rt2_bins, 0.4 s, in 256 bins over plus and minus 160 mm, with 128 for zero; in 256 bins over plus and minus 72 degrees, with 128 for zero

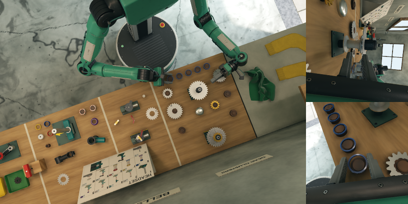R 465 -64 38, 36 69 -63, 88 -47 -1, 42. L 609 151 93, 15 -97 -21, -18 -23 96, 20. Base. Camera 652 -290 1457, -8 4 -100, 48 88 0

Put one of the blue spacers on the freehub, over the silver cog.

0 159 149 176 128 128 129 181 128 145 128 149 111 129 208 128 128 128
